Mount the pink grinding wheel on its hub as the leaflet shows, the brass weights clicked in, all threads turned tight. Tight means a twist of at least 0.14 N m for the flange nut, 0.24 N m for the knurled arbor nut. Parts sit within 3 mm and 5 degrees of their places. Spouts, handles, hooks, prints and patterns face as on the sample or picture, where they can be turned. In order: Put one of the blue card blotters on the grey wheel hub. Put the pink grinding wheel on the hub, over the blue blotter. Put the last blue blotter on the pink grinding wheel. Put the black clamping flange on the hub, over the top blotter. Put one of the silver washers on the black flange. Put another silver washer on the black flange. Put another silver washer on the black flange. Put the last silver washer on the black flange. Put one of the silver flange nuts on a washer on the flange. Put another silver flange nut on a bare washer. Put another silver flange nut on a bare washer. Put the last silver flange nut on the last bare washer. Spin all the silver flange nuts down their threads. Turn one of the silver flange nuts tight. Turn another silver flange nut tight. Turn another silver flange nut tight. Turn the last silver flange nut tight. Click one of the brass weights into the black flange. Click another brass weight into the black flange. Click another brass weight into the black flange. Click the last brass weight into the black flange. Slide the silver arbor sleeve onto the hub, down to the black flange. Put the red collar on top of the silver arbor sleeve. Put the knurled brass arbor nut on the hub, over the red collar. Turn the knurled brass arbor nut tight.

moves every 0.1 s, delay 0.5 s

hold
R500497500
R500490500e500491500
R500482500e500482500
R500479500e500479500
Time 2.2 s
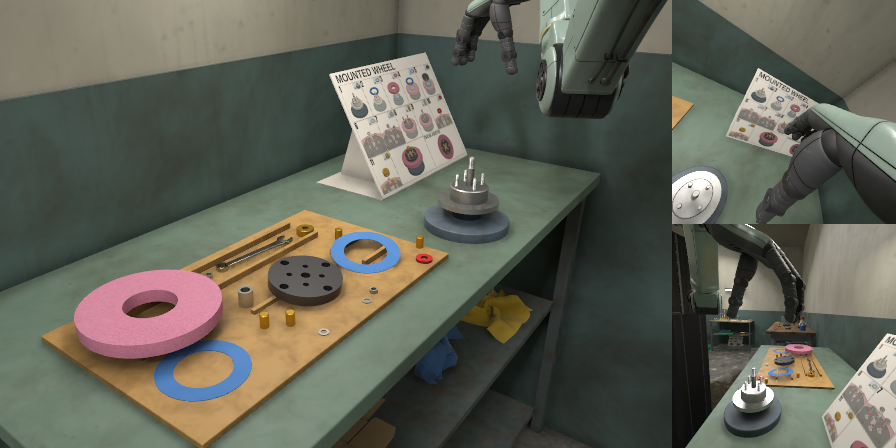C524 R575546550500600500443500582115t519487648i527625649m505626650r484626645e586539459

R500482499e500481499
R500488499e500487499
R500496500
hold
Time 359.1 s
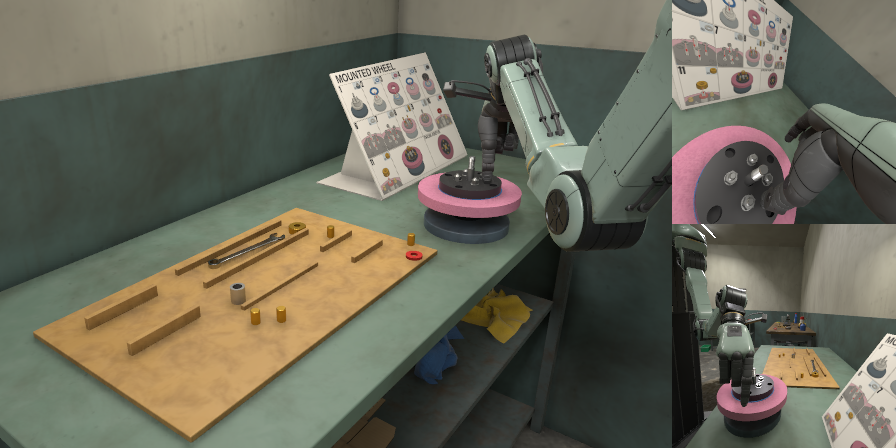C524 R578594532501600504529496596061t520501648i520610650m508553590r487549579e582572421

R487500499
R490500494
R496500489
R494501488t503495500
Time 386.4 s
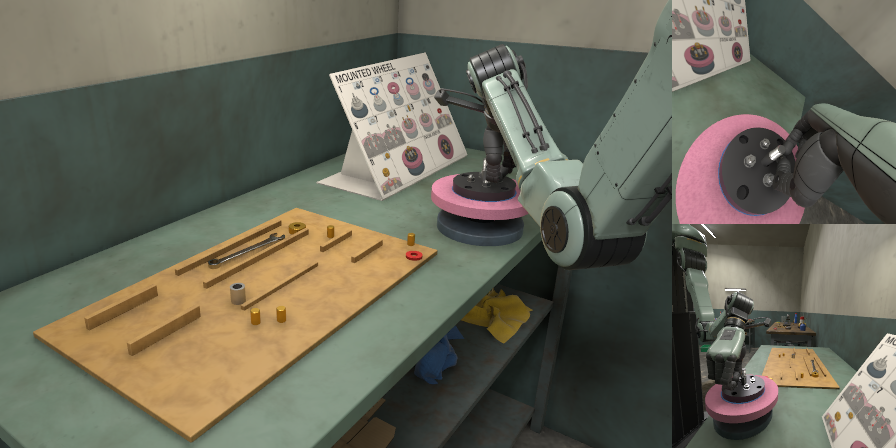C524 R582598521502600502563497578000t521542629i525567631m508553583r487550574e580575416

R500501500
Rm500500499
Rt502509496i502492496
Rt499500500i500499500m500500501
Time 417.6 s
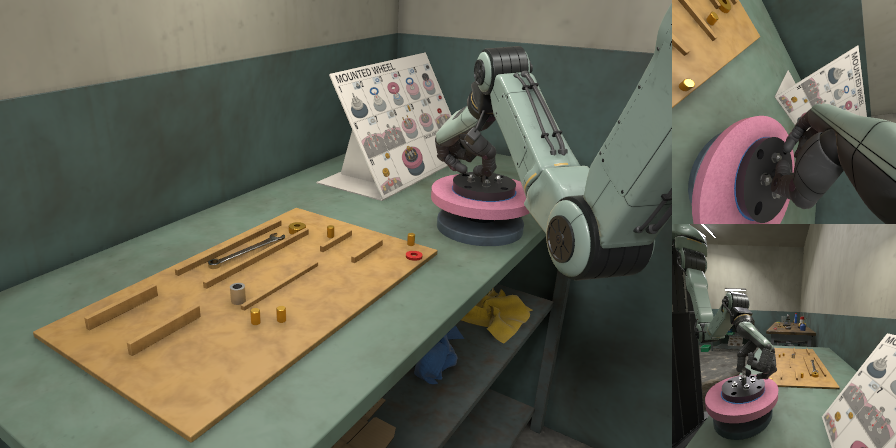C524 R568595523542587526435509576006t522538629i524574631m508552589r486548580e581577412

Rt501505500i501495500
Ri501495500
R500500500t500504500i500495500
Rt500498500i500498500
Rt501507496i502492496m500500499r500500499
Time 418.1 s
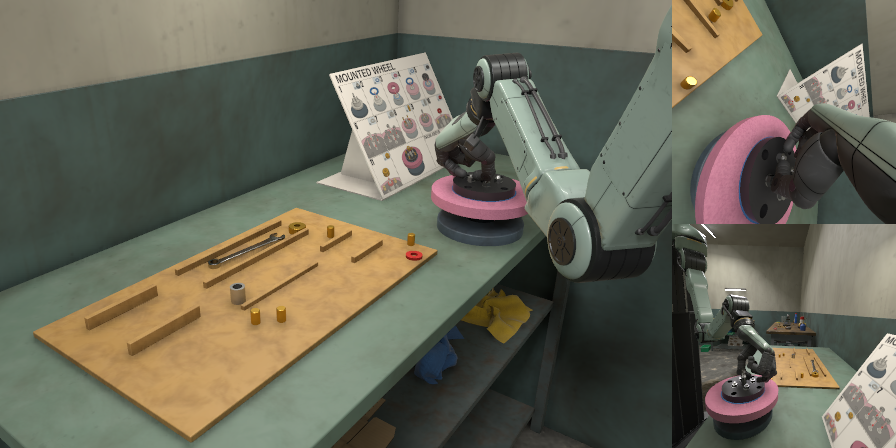C524 R568598524542587526435509576005t522538629i524574631m508552589r486548580e581577411

Rt503519489i504482488m500500497r500500497
Rt504529481i506474480m500500496r500500496
R500500500500504500500t505530479i506473479m500500496
R500500501500517500500t506532478i506472479m500500496r500500496
R500500501500530500500m500500496
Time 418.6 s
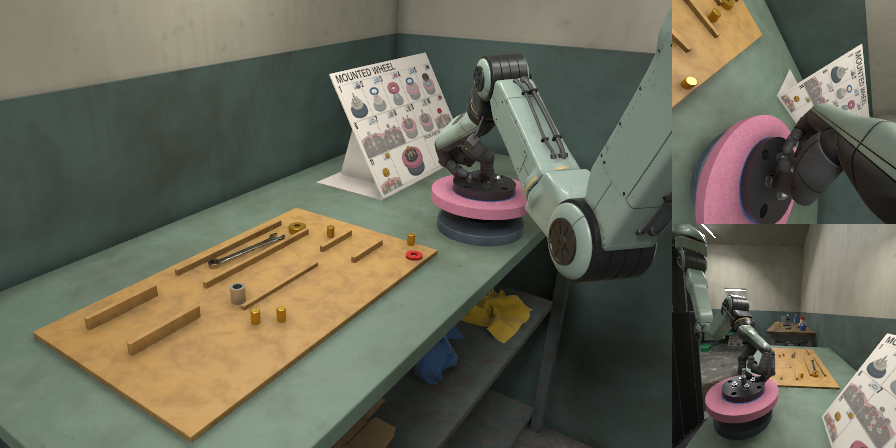C524 R568598523542587526435509576000t522541629i524569631m508552589r486548580e581577411

R501500502501535500500m500500496r500500497
R501501502501536500500m500500496r500501497
R501501502500536500500
R501501502500536500500m500500497r500501497
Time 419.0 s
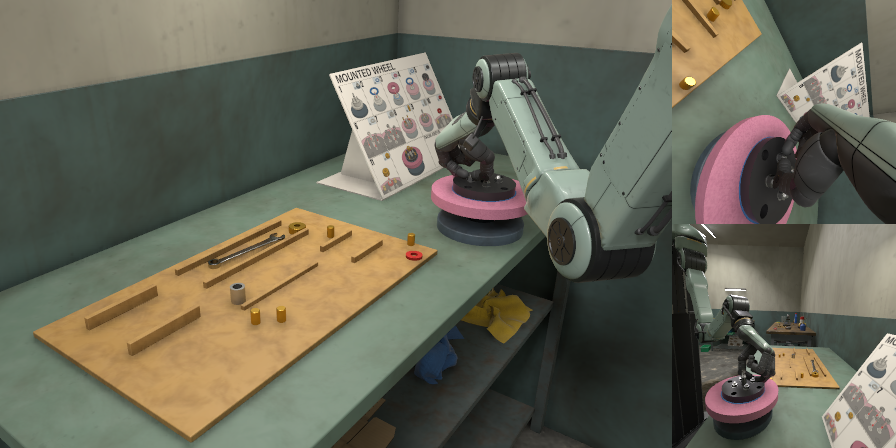C524 R568598524543587525437509577000t521542629i525568630m508552585r486548576e581577411

R501501502500535499500
R502501502500532499500m500501498r500501497
R501500502500519500500
R501500501500506500500
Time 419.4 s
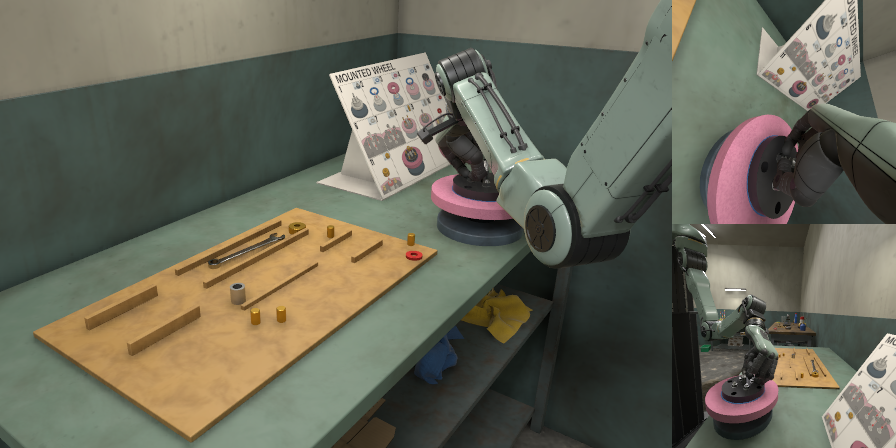C524 R569598523549587505475509597000t521542629i525568631m508552581r486548573e574574417

Rt507532476m500501499r500502499
hold
Rt506528481i505476482r500501500
Rt502513493i502489494r500499500
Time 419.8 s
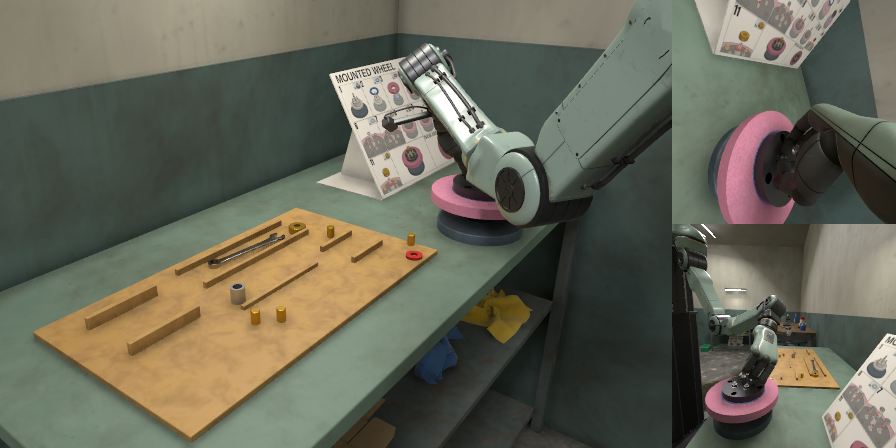C524 R569598522543587476535509593000t521542630i525567631m508552577r486550569e567565429

R501501501500498500500t500499500i500499500m500499501
R500501501500484500500i500501500r500499500
R499501500500467500500t500499500
R500501498500461500500t500500499i499502500
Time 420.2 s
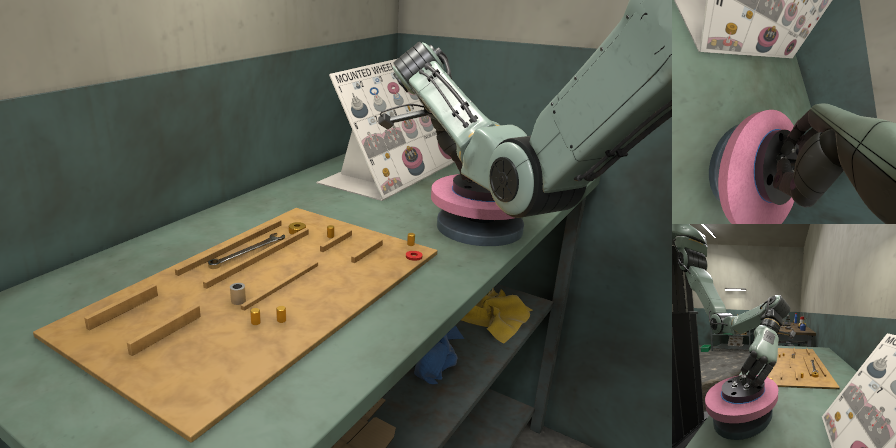C524 R569598522542587474540508591000t521542630i525567631m508554576r486551567e566563430

R500501498500461500500t500498500i499503500
R500501499500462501500t500495500i499506500m500500502r500499503
R500501499500463501500t501498500m500499507r500499506
R500500498500464500500t501500499m500500507r500499506
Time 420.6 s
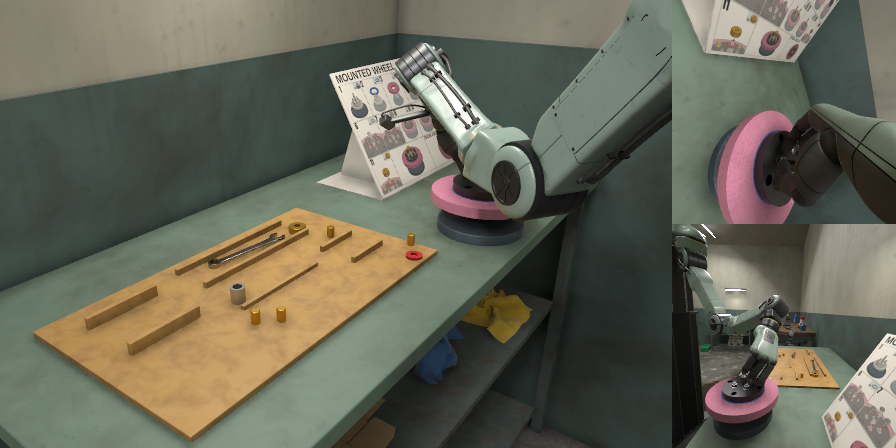C524 R569598522543587476536508593000t521541630i525567631m508553576r486551567e567565428

R500500498500468500500t501502499m500500507r500499507
R500500499500481501500m499500506r500499506
Rr500499505
R500500501m500500503
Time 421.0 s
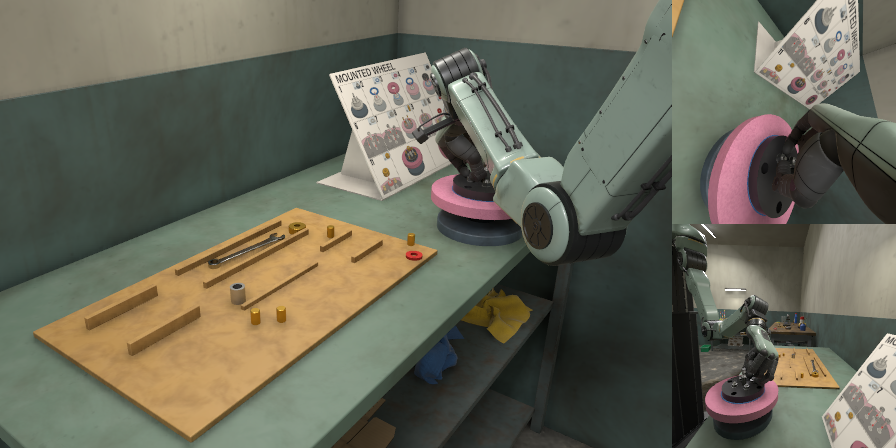C524 R569598523550587502480509598003t521539630i524570631m508553577r486551567e575574416

hold
Rr500500501
hold
hold
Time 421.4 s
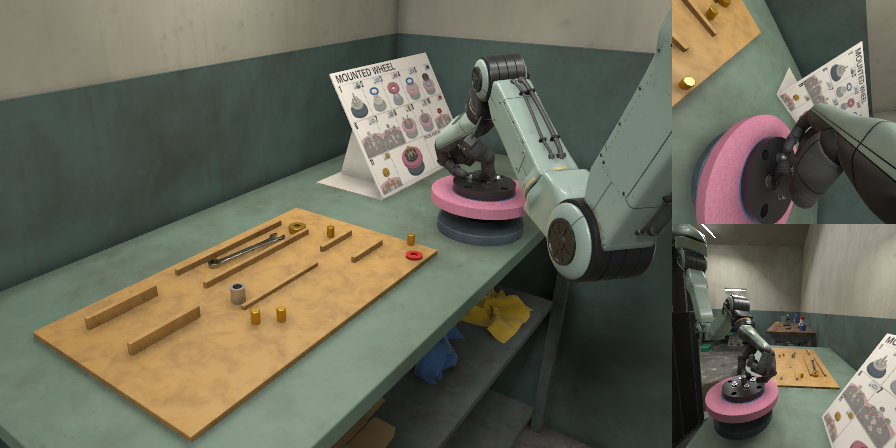C524 R568598523543587525437509577005t522539629i524574631m508552585r486549576e581577411

Ri500499500
Rt500503500i500495500
Rt500505500i500494500
Ri500494500
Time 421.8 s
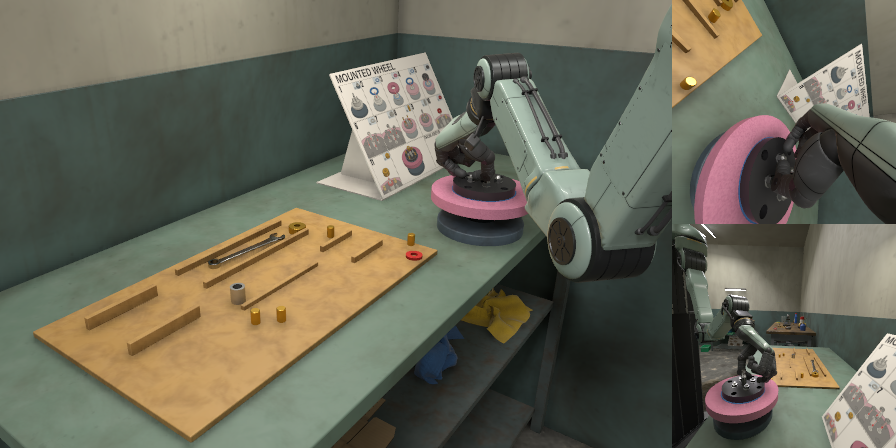C524 R568598524542587526435509576005t522539629i524574631m508552589r486548579e581577411

Rt500499500i501494500
Rt500499499i500499499
Rt502512493i503488492m500500498r500500498
Rt504524486i505478484m500500496r500500496
Rt505531480i506473479
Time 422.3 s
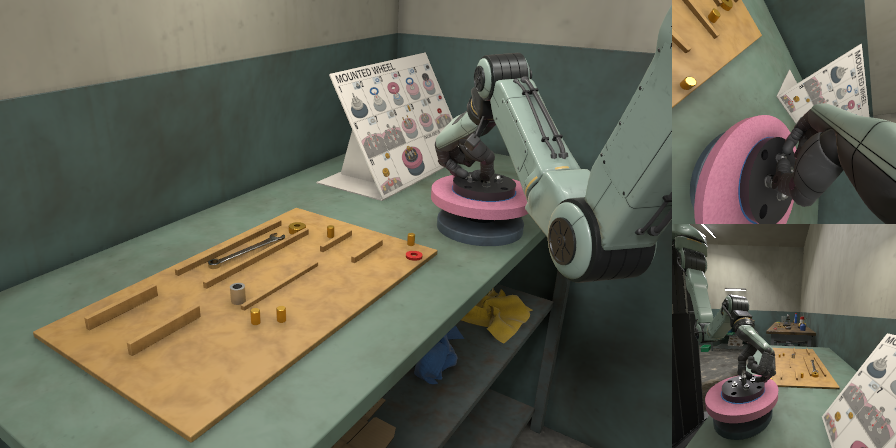C524 R568598524542587526435509576000t522541629i524570631m508552589r486548580e581577411

R500501499500509500500m500500496r500500496
R501501500500523499500t506532479i507471478m500500496r500500497
R501502501500532499500t506532478m500500496r500500497
R501502502500535500500m500500496r500501497
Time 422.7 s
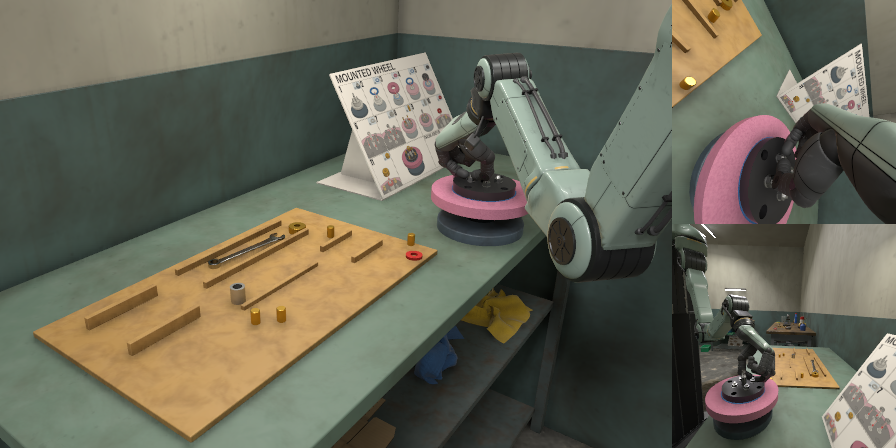C524 R568598524542587526435509576000t522541629i525567630m508552588r486548579e581577411

R501502502500536500500m500500496r500501497
R501502502500536499500
R502502502500537499500m500501497r500501497
R502502502500537500500
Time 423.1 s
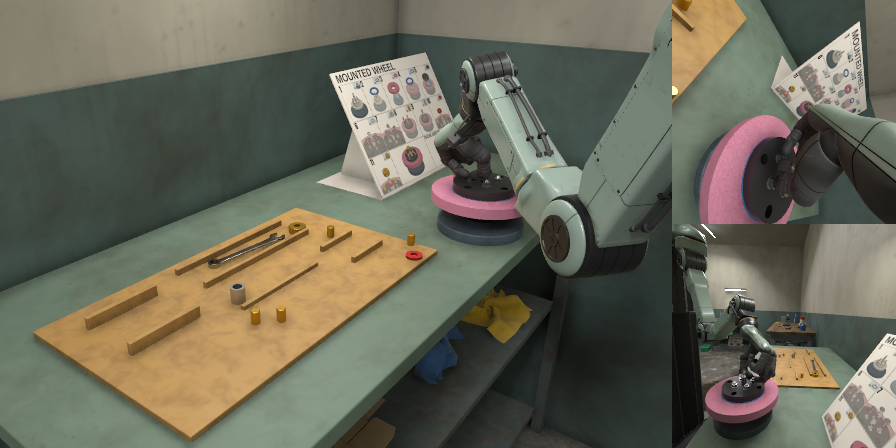C524 R568598523545587518449509585000t521542629i525568631m508552583r486548574e579576412

R502501502500528500500
R502501501500513499500t507532477i507471477m500501499r500502498
hold
hold
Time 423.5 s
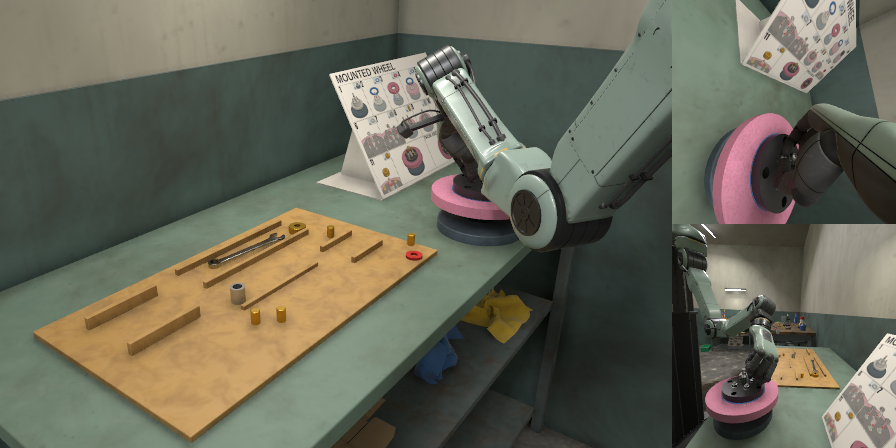C524 R569598523548587489508509599000t521542630i524568631m508552578r486549571e571571421

R501502500500499500500t507530479i506473480
R501502500500496500500t503515492i502487492
R500502500500481500500t500499500i500499500
R500502499499466500500i500501500
